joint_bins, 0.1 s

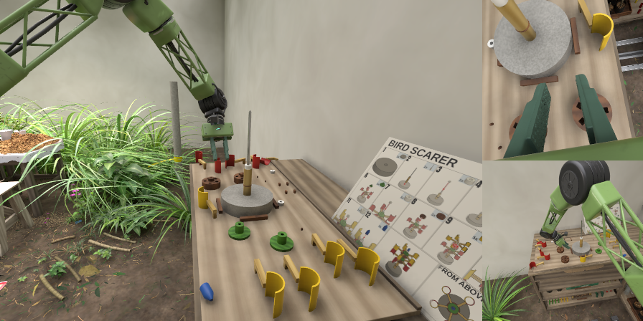R joints -9 45 96 -38 64 141, 850 -14 133, -18 -59 -79, -96 29 0, 32. Torso joints 591. Base. Camera 433 -738 413, 54 78 -32, 83 -56 3

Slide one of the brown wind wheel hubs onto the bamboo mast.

124 130 130 128 125 131 85 128 128 128 128
